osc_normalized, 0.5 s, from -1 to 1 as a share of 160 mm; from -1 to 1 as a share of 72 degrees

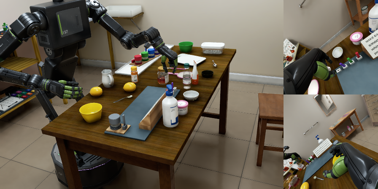R 381 -223 912, 41 88 -26, 91 -42 -1, 66, tips 15 6 124, 21 87 125, 4 87 125, -12 87 122, -27 88 110. L 647 204 898, -1 2 -100, -96 -27 1, 14, tips 15 -26 124, 15 -68 126, 6 -43 74, -10 -40 66, -22 -39 60. Base. Camera 1546 -991 1514, -61 65 -45, 75 65 -9

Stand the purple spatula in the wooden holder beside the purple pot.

[0.000, 0.000, 0.000, 0.000, 0.000, 0.000, -0.38, 0.000, 0.000, 0.000, 0.000, 0.000, 0.000, 0.000, 0.000, 0.000, 0.000, 0.000, 0.000, 0.000, 0.000, 0.000, 0.098, -0.074, -0.158, -0.007, 0.001, 0.006, 0.70, 0.000, 0.000, 0.000, 0.000, 0.000, 0.000, 0.000, 0.000, 0.000, 0.000, 0.000, 0.000, 0.000, 0.000, 0.000, 0.000, 0.000, 0.000]
